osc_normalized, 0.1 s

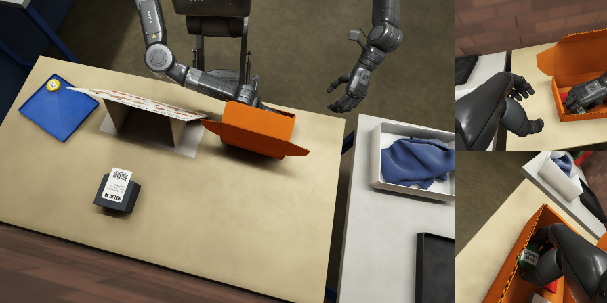R 416 250 818, 1 2 -100, 21 98 2, 47, tips 15 18 124, 22 80 125, 4 80 125, -12 73 122, -27 74 109. L 397 431 1017, 4 -47 -88, -100 0 -5, 52, tips 15 -13 124, 21 -80 125, 4 -80 125, -13 -81 122, -27 -83 109. Base. Camera 873 129 1818, -32 -4 -95, -6 100 -2

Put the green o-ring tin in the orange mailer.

[0.000, 0.000, 0.000, 0.000, 0.000, 0.000, 0.33, -0.015, -0.126, 0.044, 0.005, 0.080, 0.019, -0.002, 0.047, 0.013, 0.000, 0.000, 0.000, 0.000, 0.000, 0.000, 0.000, 0.000, 0.000, 0.000, 0.000, 0.000, -0.08, 0.000, 0.000, 0.000, 0.000, 0.000, 0.000, 0.000, 0.000, 0.000, 0.000, 0.000, 0.000, 0.000, 0.000, 0.000, 0.000, 0.000, 0.000]
